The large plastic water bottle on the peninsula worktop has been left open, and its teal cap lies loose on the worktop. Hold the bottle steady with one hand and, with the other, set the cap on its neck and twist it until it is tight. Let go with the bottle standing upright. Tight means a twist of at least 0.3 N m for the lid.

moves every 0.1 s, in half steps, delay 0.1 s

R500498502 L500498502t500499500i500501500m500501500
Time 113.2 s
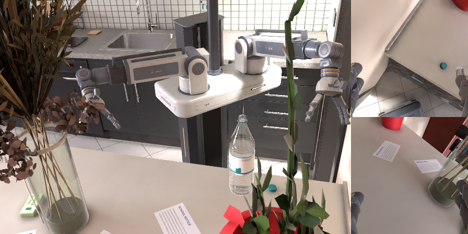C532 R412677530532549419421467449126t500425646i512574647m488574647e417647586 L620674511486583446404475487126t500575645i512426647m488426647e619629566

L496502496502500502500t500491500i500509500m500509500
L489510484506498502500t500488500i500512500m500512500
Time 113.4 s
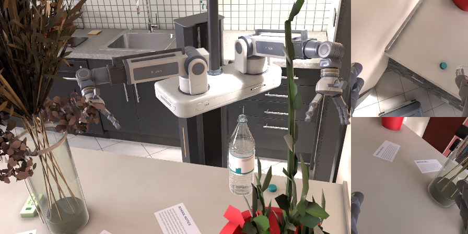C532 R412677531532549419421467449126t500425646i512574647m488574647e417647586 L620674511486583446404475486126t500572646i512429647m488429647e619629566

R502498500 L473522467516496503500t500489500i500511500m500511500
L452536450524494507500t500492500i500511500m500511500
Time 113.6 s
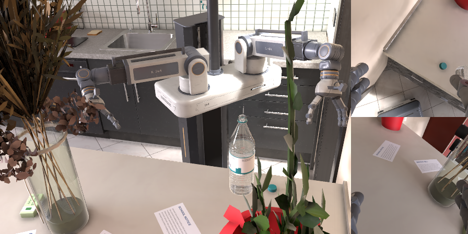C532 R412677531532549419421467449126t500425646i512574647m488574647e417647586 L617677507485586451405474484109t500564646i512438647m488438647e617629560

L440542438528492505500t500494500i500511500m500511500
L434540439530490503500t500494500i500511500m500511500
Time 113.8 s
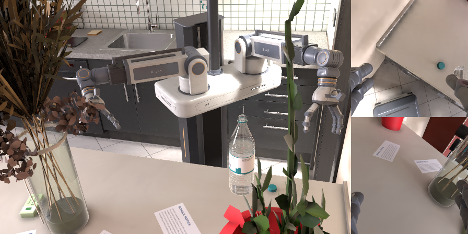C532 R412677530532550419421467449126t500425646i512574647m488574647e417647586 L610682501485590460406474478098t500559646i512444647m488444647e613631549

L432538443530490501500t500494500i500511500m500511500
L430540445528490499500t500493500i500511500m500511500
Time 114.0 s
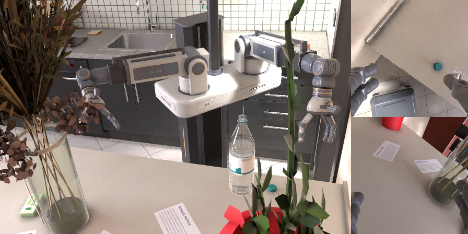C532 R412677530532550419421467449126t500425646i512574647m488574647e417647586 L602686494486594470407477472088t500556646i512451647m488451647e606632537

L426542449528490495500t500492500i500504500m500504500
L424542453526490493500t500492500i500504500m500504500
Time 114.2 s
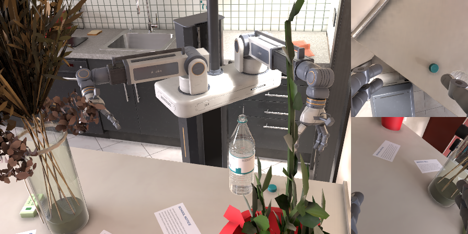C532 R412677530532550419421467449126t500425646i512574647m488574647e417647586 L594691489488597480408482466078t500551646i512456647m488456647e599634526

L424546457522488491500t500491500i500504500m500504500
L424550461520488491500t500501500i500503500m500503500
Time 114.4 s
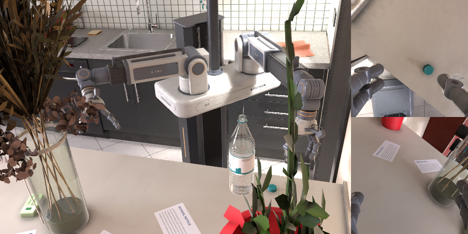C532 R412677530532550419421467449126t500425646i512574647m488574647e417647586 L586696484492599488409488460072t500546646i512457647m488457647e590638516

L433548471518492491500t500491499i500511499m500511499
L447540478514494491500t500498500i500501500m500501500
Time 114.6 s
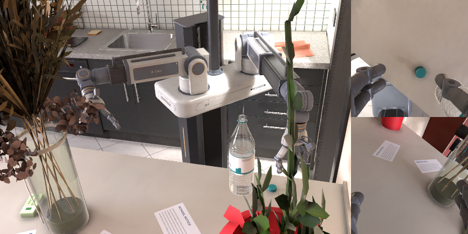C532 R412677530532550419421467449126t500425646i512574647m488574647e417647586 L578702481496600496410495456067t500545646i512461647m488461647e581642509

L463528485508494494500t500496500
L478518493504496496500
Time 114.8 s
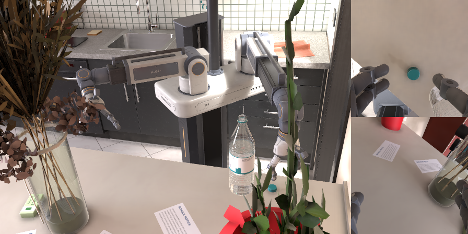C532 R412677530532550419421467449126t500425646i512574647m488574647e417647586 L573706479499600499411499454064t500542646i512462647m488462647e576645505

L490508498
hold
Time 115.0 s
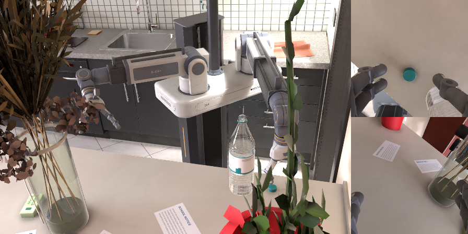C532 R412677530532550419421467449126t500425646i512574647m488574647e417647586 L572707478500600500411500454064t500542646i512460647m488460647e574646504

hold
hold
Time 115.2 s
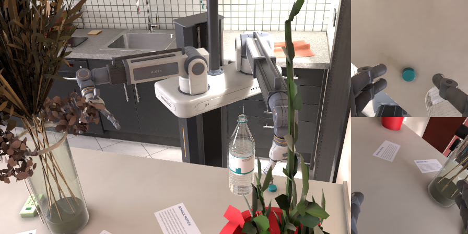C532 R412677530532550419421467449126t500425646i512574647m488574647e417647586 L572707478500600500411500454064t500542646i512460647m488460647e574646504

hold
hold
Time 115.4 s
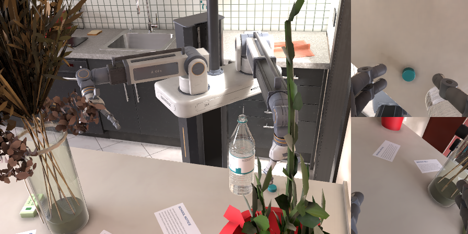C532 R412677530532550419421467449126t500425646i512574647m488574647e417647586 L572707478500600500411500454064t500541646i512460647m488460647e574646504

L502496502
hold
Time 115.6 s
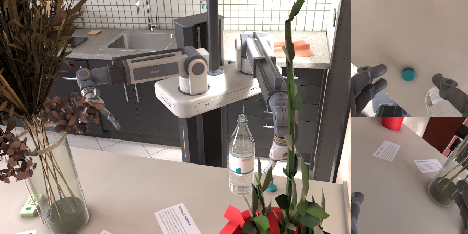C532 R412677530532550419421467449126t500425646i512574647m488574647e417647586 L572707478500600500411500454064t500541646i512460647m488460647e574646504

L502496502
hold
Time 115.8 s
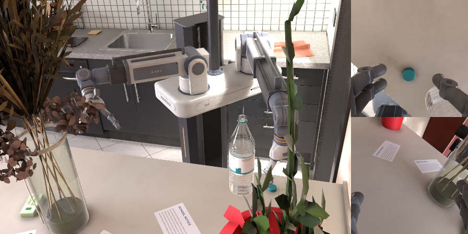C532 R412677530532550419421467449126t500425646i512574647m488574647e417647586 L572707478500600500411500454064t500541646i512460647m488460647e574646504

hold
L498508510500494500500t500495500i500505500m500505500
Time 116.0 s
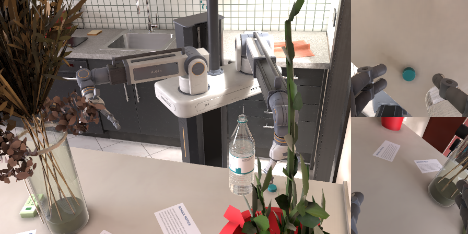C532 R412677530532550419421467449126t500425646i512574647m488574647e417647586 L572707478500600500411500454064t500541646i512460647m488460647e574646504

L495518516502486500500
L491528520502476500500t500495500i500505500m500505500
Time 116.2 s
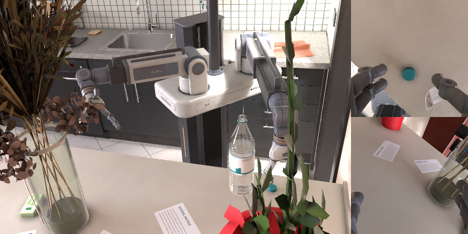C532 R412677530532550419421467449126t500425646i512574647m488574647e417647586 L572709480500600500414500449058t500538646i512463647m488463647e574648505

L491534520500470500500t500498500i500501500m500501500
L491540520500468500500t500492498i500506499m500506499
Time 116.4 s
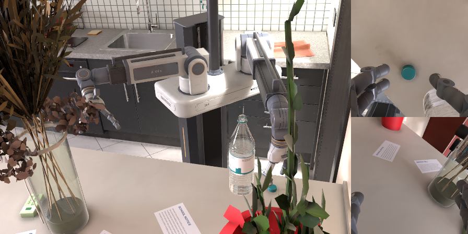C532 R412677530532550419421467449126t500425646i512574647m488574647e417647586 L570713482500600500420500440055t500536646i512465647m488465647e573651507

L493544516500468500500t500497500i500503500m500503500
L496544512500480500500t500493499i500506499m500506499
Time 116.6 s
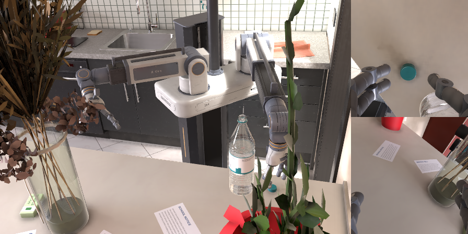C532 R412677530532550419421467449126t500425646i512574647m488574647e417647586 L569718484500600501428500430047t500532645i512468646m488468646e572656509

L498538508t500501500i500501500m500501500
L500528504
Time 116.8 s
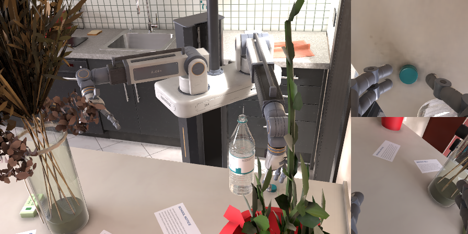C532 R412677530532550419421467449126t500425646i512574647m488574647e417647586 L569723485500600501430501428044t500530645i512469646m488469646e572660509

L502516502
Li500499500m500499500
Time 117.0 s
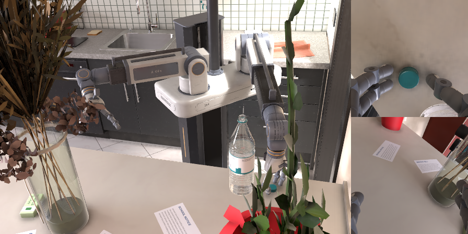C532 R412677530532550419421467449126t500425646i512574647m488574647e417647586 L569725485500600501430500429046t500533645i512469646m488469646e572661509

L502500502
hold
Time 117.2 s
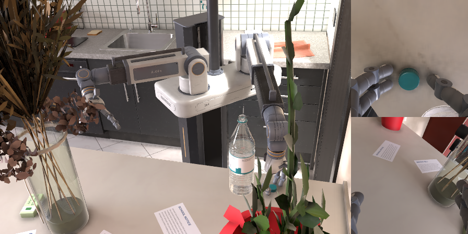C532 R412677530532550419421467449126t500425646i512574647m488574647e417647586 L569725485500600501430500429047t500533645i512469646m488469646e572662510

hold
Lt500496500i500504500m500504500
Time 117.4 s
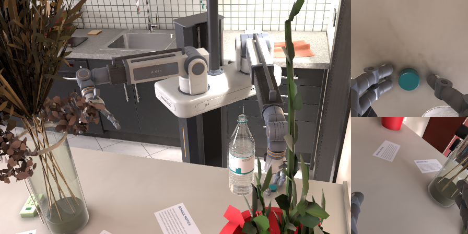C532 R412677530532550419421467449126t500425646i512574647m488574647e417647586 L569725485500600501430500429047t500533645i512468646m488468646e572662510

hold
Lt500496500i500505500m500505500
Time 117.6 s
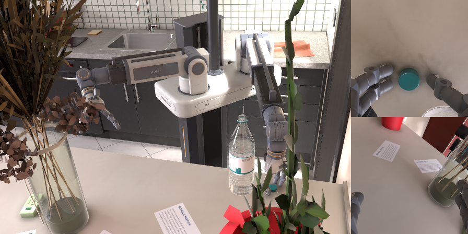C532 R412677530532550419421467449126t500425646i512574647m488574647e417647586 L569725485500600501430500429042t500530645i512471646m488471646e572662510

Lt500496500i500505500m500505500
Lt500496500i500505500m500505500
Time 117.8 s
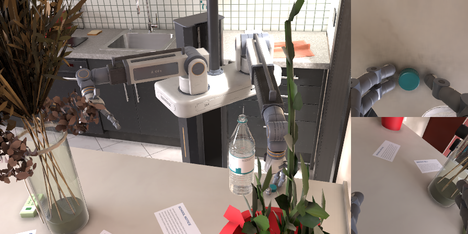C532 R412677530532550419421467449126t500425646i512574647m488574647e417647586 L569725485500600501430500429038t500528645i512474646m488474646e572662510

Lt500496500i500504500m500504500
Lt500496500i500504500m500504500
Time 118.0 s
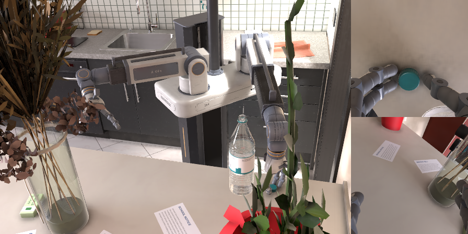C532 R412677530532550419421467449126t500425646i512574647m488574647e417647586 L569725485500600501430500429032t500526645i512476646m488476646e572662510

Lt500496500i500504500m500504500
Lt500496500i500504500m500504500
